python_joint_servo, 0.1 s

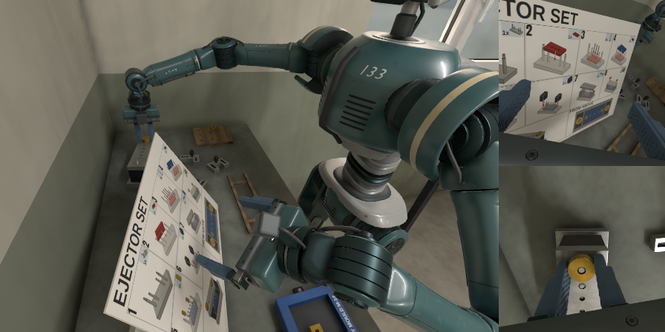R joints 84 42 -102 51 -83 74 96, 583 -401 947, 1 0 -100, -100 -3 -1, 27. L joints 1 42 6 128 -97 63 -12, 429 190 1093, 52 -75 -40, -71 -64 28, 110. Torso joints 484. Base. Camera 501 457 1424, -28 -76 -58, -95 30 7
right.servo_j([1.474, 0.739, -1.785, 0.891, -1.452, 1.300, 1.681])
right.gripper.move(0.027)
left.servo_j([0.020, 0.730, 0.107, 2.227, -1.688, 1.100, -0.210])
left.gripper.move(0.110)
torso.move(0.484)
base.move(0.000, 0.000, 0.000)

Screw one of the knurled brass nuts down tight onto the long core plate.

right.servo_j([1.481, 0.736, -1.824, 0.882, -1.417, 1.279, 2.012])
right.gripper.move(0.000)
left.servo_j([0.008, 0.725, 0.107, 2.224, -1.691, 1.094, -0.224])
torso.move(0.488)
